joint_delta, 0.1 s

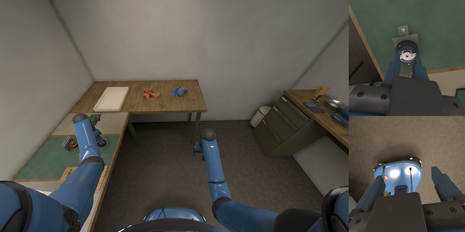R joints -6 7 108 0 -115 6, 462 -173 61, 0 0 -100, 0 -100 0, 94. L joints 35 39 61 0 -100 126, 553 548 78, 1 0 -100, 33 94 0, 27. Torso joints 736. Base. Camera 111 1 803, 69 1 -72, 1 -100 0

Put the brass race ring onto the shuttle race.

R500500501500500500500 L501484616496439504540 B500500500
